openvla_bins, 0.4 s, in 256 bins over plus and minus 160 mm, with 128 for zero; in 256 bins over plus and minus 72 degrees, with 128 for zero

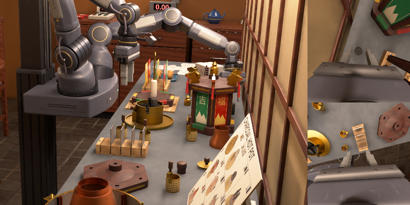R -91 -77 1625, -4 96 28, -31 26 -91, 44. L 357 -17 2146, 1 100 -6, -99 0 -13, 46. Base. Camera 651, 4 -96 -28

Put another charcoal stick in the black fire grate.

128 128 128 128 128 128 103 127 147 134 128 128 128 106 128 128 128
